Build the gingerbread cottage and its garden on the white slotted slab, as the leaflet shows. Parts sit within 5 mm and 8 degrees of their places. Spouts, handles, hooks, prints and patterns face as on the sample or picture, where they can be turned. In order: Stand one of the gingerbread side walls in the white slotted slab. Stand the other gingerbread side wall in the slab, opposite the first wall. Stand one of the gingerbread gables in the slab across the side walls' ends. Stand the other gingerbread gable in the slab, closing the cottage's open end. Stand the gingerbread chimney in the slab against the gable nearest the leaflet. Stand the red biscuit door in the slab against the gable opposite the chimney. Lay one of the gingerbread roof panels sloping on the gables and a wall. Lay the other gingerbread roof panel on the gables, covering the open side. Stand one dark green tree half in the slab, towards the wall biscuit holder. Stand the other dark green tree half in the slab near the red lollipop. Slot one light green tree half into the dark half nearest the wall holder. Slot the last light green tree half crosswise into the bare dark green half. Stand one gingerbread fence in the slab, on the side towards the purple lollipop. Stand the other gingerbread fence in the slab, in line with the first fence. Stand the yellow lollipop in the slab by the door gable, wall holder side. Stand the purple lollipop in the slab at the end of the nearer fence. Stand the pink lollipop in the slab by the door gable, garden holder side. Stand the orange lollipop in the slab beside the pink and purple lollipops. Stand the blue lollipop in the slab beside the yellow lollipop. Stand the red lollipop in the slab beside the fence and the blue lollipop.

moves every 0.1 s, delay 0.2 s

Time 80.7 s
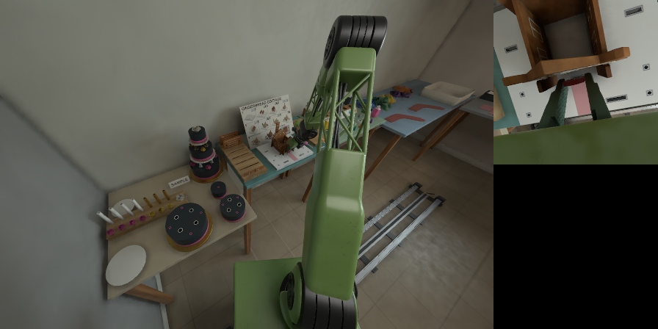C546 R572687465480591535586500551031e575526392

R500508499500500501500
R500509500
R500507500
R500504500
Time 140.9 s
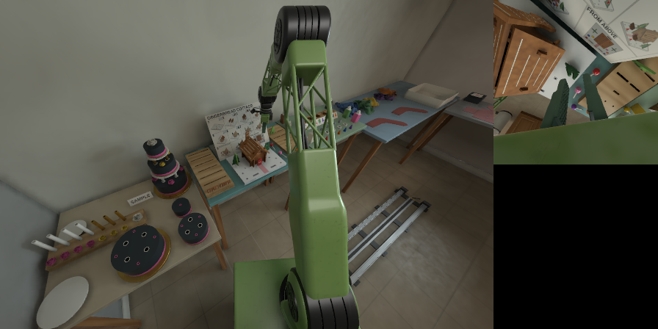C546 R531661481500600499505501600026e539525394

R521512539501481499500
R521512540501481499500
R519511540501481500500
R518511540500482500500
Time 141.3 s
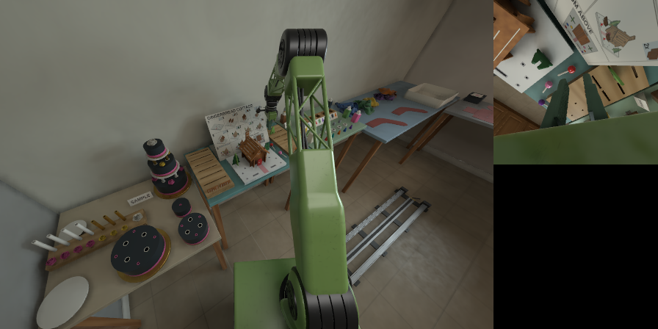C546 R541666498500600500476500597026e544538405

R518512539500484500500
R516512537501487500500
R511510528501492500500
R507508518
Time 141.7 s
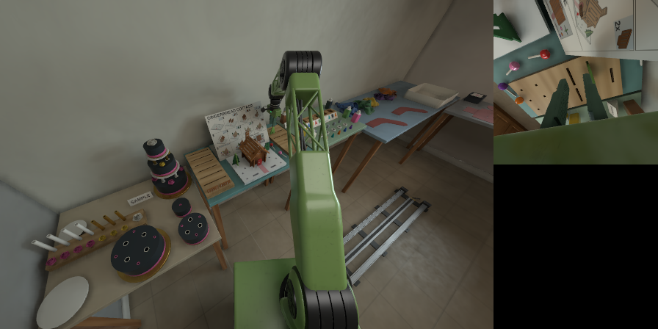C546 R548670513500600499454501589026e548551412

R504509509
R502511503
R500508500
hold
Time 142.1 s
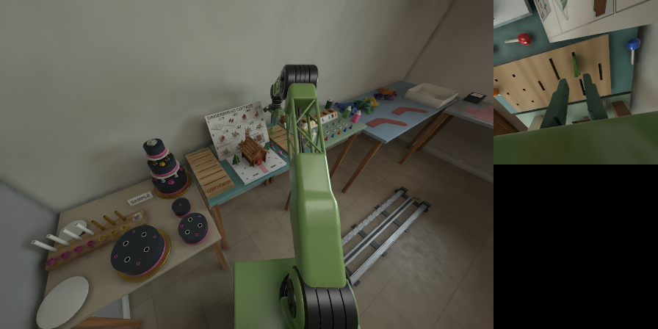C546 R551675522500600500448500585026e550562418

hold
R500505500
R500510500
R500513501
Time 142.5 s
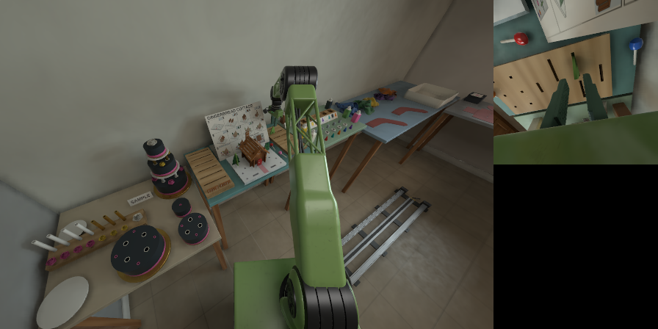C546 R551676522500600500448500585026e550562418

R500513500
R500511500
R500508500
hold
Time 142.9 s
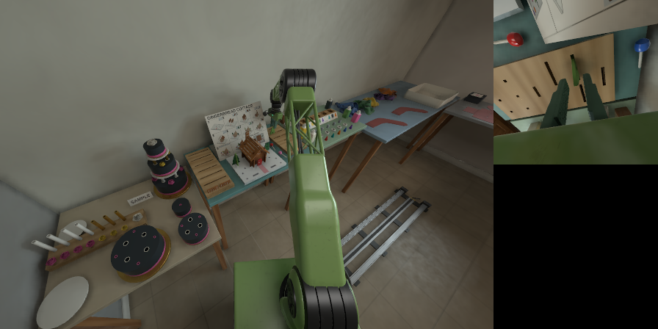C546 R551682522500600500448500585026e550565420

R500501500
R500500500500499500474
hold
R500500500500500500500
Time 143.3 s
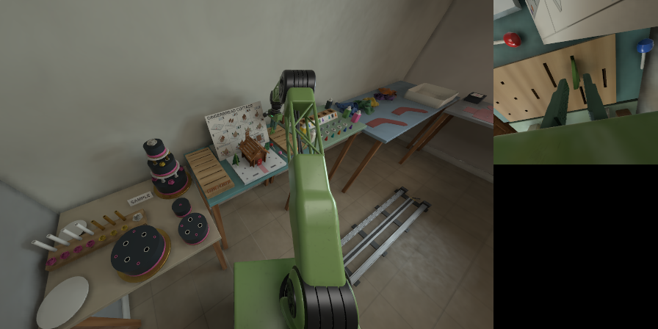C546 R551683522500600500447500585026e550565420

hold
hold
hold
hold
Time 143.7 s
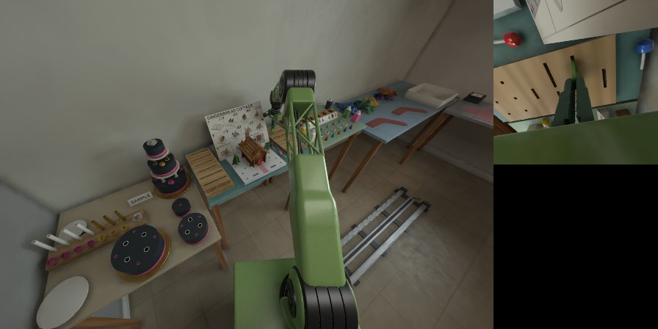C546 R551683522500600500447500585005e550565420

hold
R500497500
R500493500
R500486500
R500481500500501500500
R500477499500503500500
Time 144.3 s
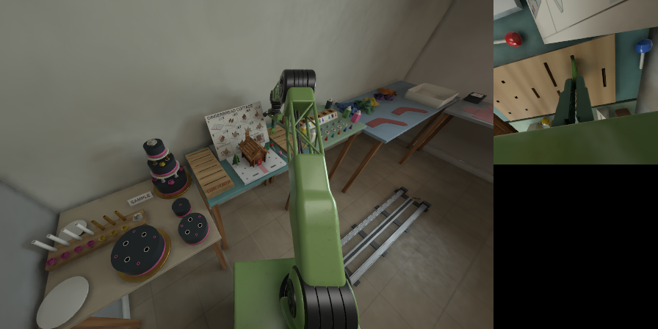C546 R551681522500600500447500585005e550564419

R501476497500507500500
R503477494500512500500
R504479491500516500500
R505483487499518500500
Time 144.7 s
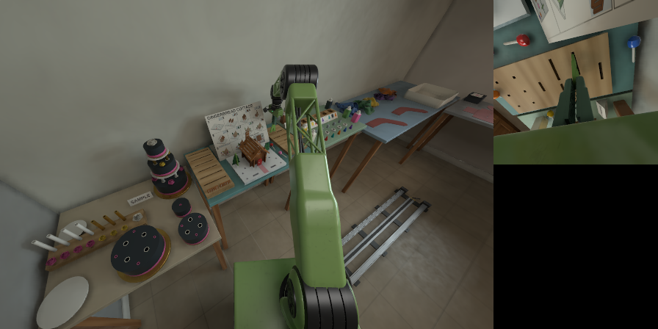C546 R552671521500600500454500589005e550557416

R506486483499518500500
R506489479500518500500
R504493477500518500500
R500496477500519500500
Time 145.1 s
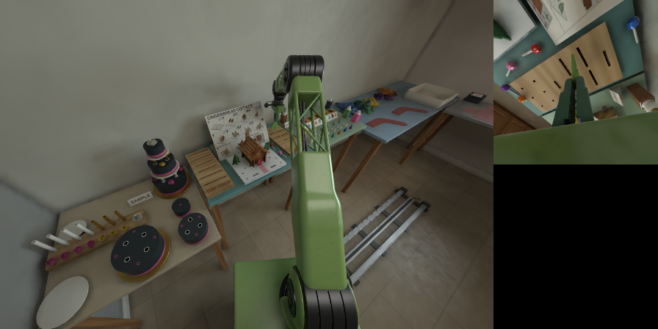C546 R554664515500600500479500598005e551548411

R496497478500519500500
R491496479499518500500
R488497480499518500500
R486498481500518500500
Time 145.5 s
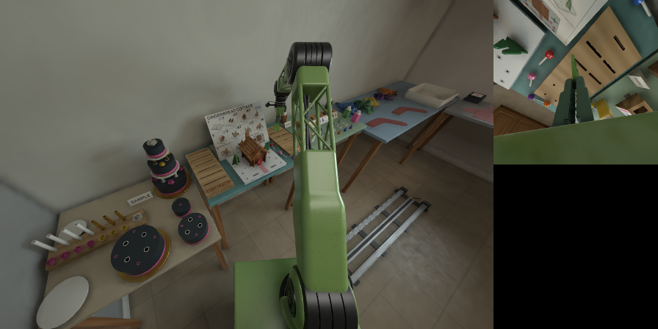C546 R553662506500600501507499600005e550539405

R487497480500519500500
R487496480500519500500
R488497479500518500500
R488497479499518500500
